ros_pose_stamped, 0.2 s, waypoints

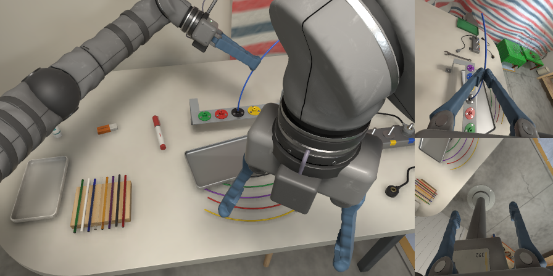R 327 -94 1165, 0 0 -100, 5 -100 0, 124. L 759 133 1055, 22 -84 -49, -83 -43 36, 0. Camera 141 -109 1510, 57 35 -74, 51 -86 -2
right_pose: {position: {x: 0.3269, y: -0.0940, z: 1.1646}, orientation: {x: -1.000, y: -0.023, z: 0.001, w: 0.001}}
right_gripper: {position: 0.1240}
left_pose: {position: {x: 0.7595, y: 0.1330, z: 1.0552}, orientation: {x: 0.780, y: -0.371, z: 0.323, w: 0.387}}
left_gripper: {position: 0.0000}

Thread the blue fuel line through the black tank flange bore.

left_pose: {position: {x: 0.7443, y: 0.1422, z: 1.0300}, orientation: {x: 0.744, y: -0.381, z: 0.382, w: 0.394}}
